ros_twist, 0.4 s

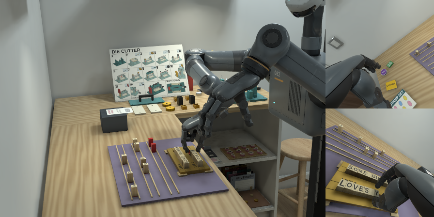R 449 -77 871, 5 1 -100, 94 -35 4, 11, tips 17 27 124, 25 66 125, 6 44 73, -13 40 65. L 504 337 1110, 0 0 -100, -100 0 0, 96, tips 17 13 122, 29 -106 123, 6 -107 125, -18 -107 121. Camera 875 1169 1449, -24 -92 -31, -96 26 -4

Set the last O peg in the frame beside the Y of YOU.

right_twist: {linear: {x: 0.160, y: 0.043, z: 0.042}, angular: {x: 0.01, y: 0.04, z: 0.00}}
right_gripper: {position: 0.012}
right_thumb: {thumb_x: 0.000, thumb_y: 0.000, thumb_z: 0.000}
right_index: {index_x: 0.000, index_y: 0.000, index_z: 0.000}
right_middle: {middle_x: 0.000, middle_y: 0.000, middle_z: 0.000}
right_ring: {ring_x: 0.000, ring_y: 0.000, ring_z: 0.000}
left_twist: {linear: {x: 0.000, y: 0.000, z: 0.000}, angular: {x: 0.00, y: 0.00, z: 0.00}}
left_gripper: {position: 0.096}
left_thumb: {thumb_x: 0.000, thumb_y: 0.000, thumb_z: 0.000}
left_index: {index_x: 0.000, index_y: 0.000, index_z: 0.000}
left_middle: {middle_x: 0.000, middle_y: 0.000, middle_z: 0.000}
left_ring: {ring_x: 0.000, ring_y: 0.000, ring_z: 0.000}
